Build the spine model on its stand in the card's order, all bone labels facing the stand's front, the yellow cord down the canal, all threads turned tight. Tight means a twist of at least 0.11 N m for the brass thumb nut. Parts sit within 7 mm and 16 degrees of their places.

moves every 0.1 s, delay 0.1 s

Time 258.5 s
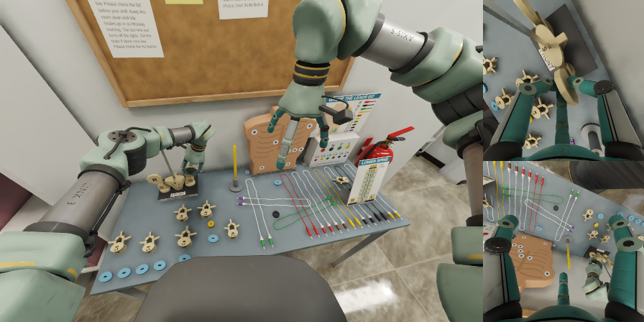C544 R526566332500600500400500498142t500418647i571541647m429541647e590529311 L435643379459591496484497599006t500515646i505493642m494493642e424566322

L500505498
L500508498
L500511498t500481489
L500509498
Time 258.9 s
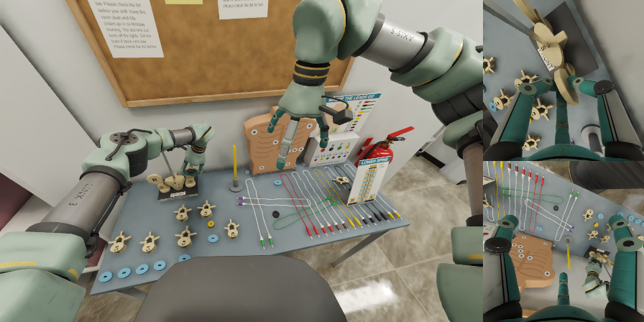C544 R526566332500600500400500498142t500418647i571541647m429541647e590529311 L435645379459591496484497599006t500515646i505493642m494493642e425568322

L500505498
hold
Lt500480489
Lm516513487
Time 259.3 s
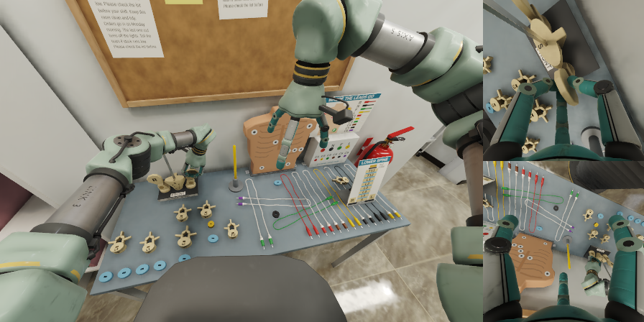C544 R526566332500600500400500498142t500418647i571541647m429541647e590529311 L435647379459591496484496599006t500515646i505493642m494493642e426570322

hold
L499500498t500490495i492507494m508507494
Lt500501500i499500500m500501500
Lt500502500i501499500m499499500
Lt500503500i502499500m498499500
Lt500503500i503499500m497498500
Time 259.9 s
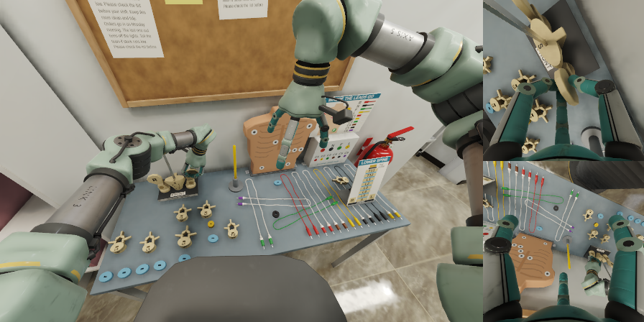C544 R526566332500600500400500498142t500418647i571541647m429541647e590529311 L435647379459591497484496599010t500517646i507491643m493492643e426570322

Lt500508500i509496501m491496501
Lt500516500i519492503m482492503
Lt500521500i525489503m476489503
Li520491503m480491503
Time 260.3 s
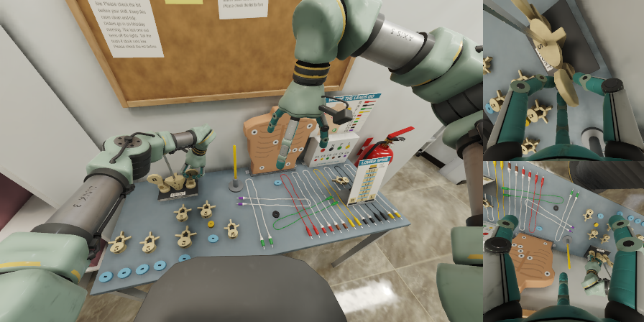C544 R526566332500600500400500498142t500418647i571541647m429541647e590529311 L435648379459591496484497599034t500529646i519486644m481486645e426570322

Li513495501
Li506498501m494498501
Lm497499500
hold
hold
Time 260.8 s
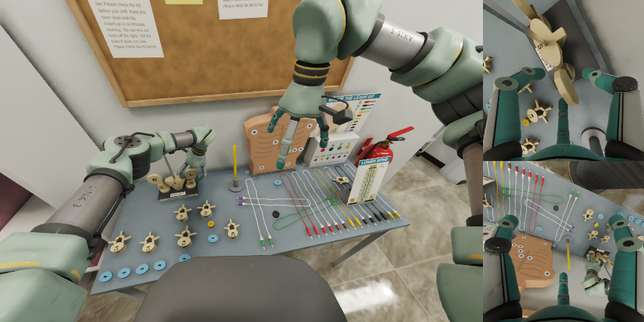C544 R526566332500600500400500498142t500418647i571541647m429541647e590529311 L435648379459591496484496599066t500542646i536479647m465479647e426570322

L500490498
L500477498
L501460491501499499500
L503447478502497497500
L505447460503493494500e454466491
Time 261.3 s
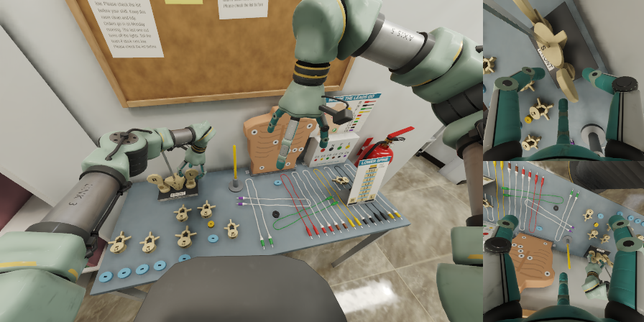C544 R526566332500600500400500498142t500418647i571541647m429541647e590529311 L435643378459591497484496599067t500542646i536479647m464479647e424566322

L507457443504489491500
L508475430505485488500
L507495422507480485500
L506512418507476483500
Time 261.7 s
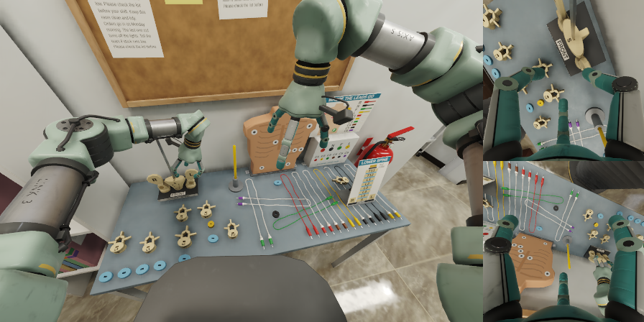C544 R526566332500600500400500498142t500418647i571541647m429541647e590529311 L437629364467594498474493596067t500542646i536480647m464479647e407556318

L504525417507472481500
L502533418506470481500
L502538420504470483500
L502541421503470486500
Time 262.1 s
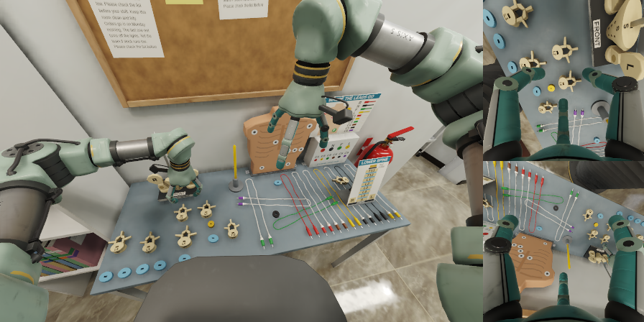C544 R526566332500600500400500498142t500418647i571541647m429541647e590529311 L440635339486599500448493585067t500542646i536480647m464479647e386566306

L502543423502472490500
L503544423501474494500
L503544424500479497500
L504540428500484498500
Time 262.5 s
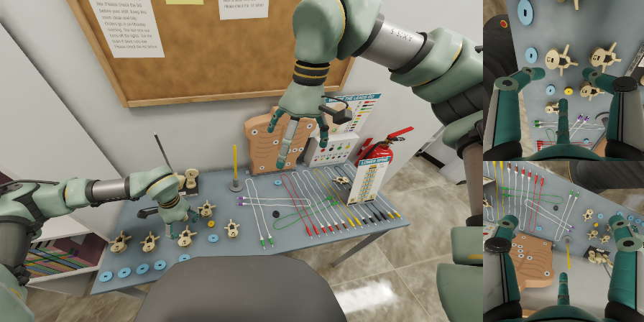C544 R526566333500600500400500498142t500418647i571541647m429541647e590529311 L440648315499600501424499565067t500542646i536480647m464479647e375582292

L503534438500489499500
L503526453
L501515471
L501507486
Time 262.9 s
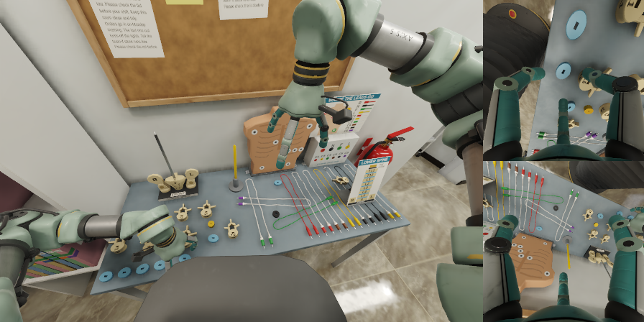C544 R526566333500600500400500498142t500418647i571541647m429541647e590529312 L441660295500600501415500553067t500542646i536479647m464479647e373593284

hold
hold
hold
hold
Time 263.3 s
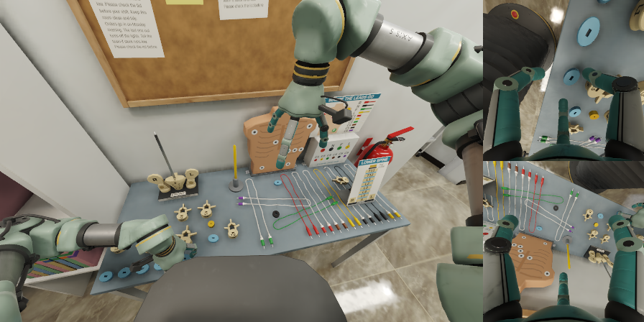C544 R526566333500600500400500498142t500418647i571541647m429541647e590529311 L441662292500600500415500552067t500542646i536479647m464479647e372595282

hold
hold
L502499500
hold
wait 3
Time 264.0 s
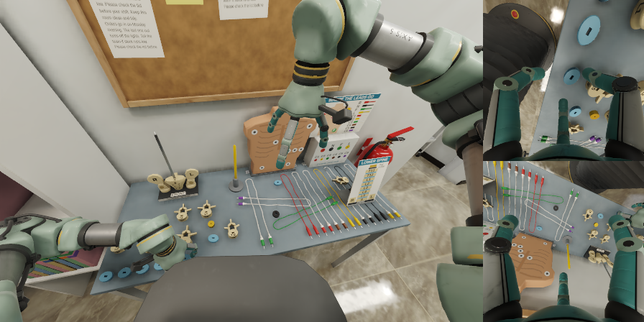C544 R526566333500600500400500498142t500418647i571541647m429541647e590529311 L442663292500600500415500552067t500542646i536479647m464479647e373595282

L500512500
L500524500
L500531500
L500528499
L500518499500499500500
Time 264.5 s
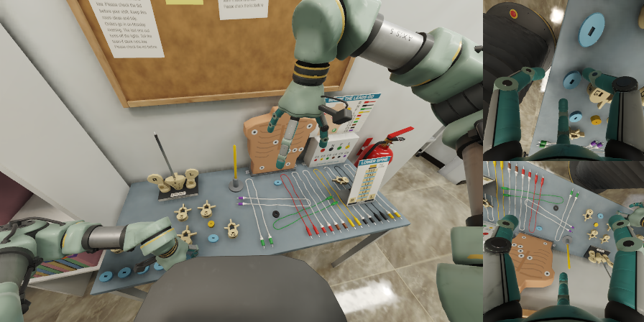C544 R526566333500600500400500498142t500418647i571541647m429541647e590529311 L442668292500600500415500552067t500542646i536479647m464479647e373598281

hold
hold
hold
hold
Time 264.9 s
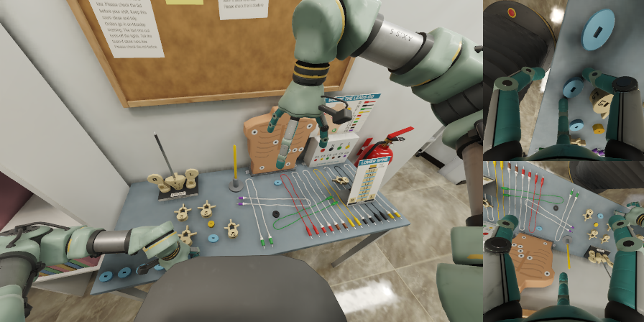C544 R526566333500600500400500498142t500418647i571541647m429541647e590529311 L442673292500600500414500551066t500542646i536479647m464479646e374600280

Lt500492501i495503500m504503501
Lt500491501m504503501
Lt500496500m504503500
Lt500496500i495503500m505503500
